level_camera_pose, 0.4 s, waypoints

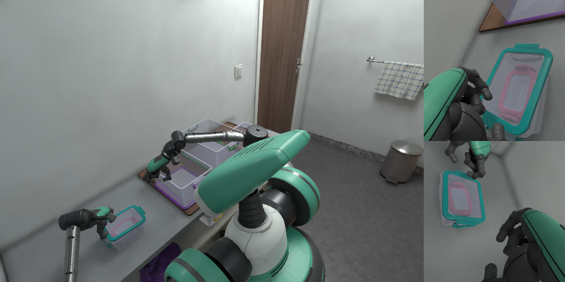R -268 671 744, -4 100 1, -98 -3 -18, 20, tips 16 22 106, 17 71 107, 6 44 74, -10 40 66, -21 39 59. L -445 747 576, -1 100 3, 5 3 -100, 22, tips 16 -21 106, 17 -73 107, 7 -43 74, -10 -40 66, -22 -39 59. Base. Camera 866, -3 54 84, 100 6 0
R433668436496600501402497482020t500500500i500500500m500500500r500500500l500500500 L389687394499600503505503400022t500500500i500500500m500500500r500500500l500500500 B500500500

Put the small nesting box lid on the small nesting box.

R407688424500600500414500450022t500499500i500502501m500500501r500500501l500500501 L381689392501600501467501406022
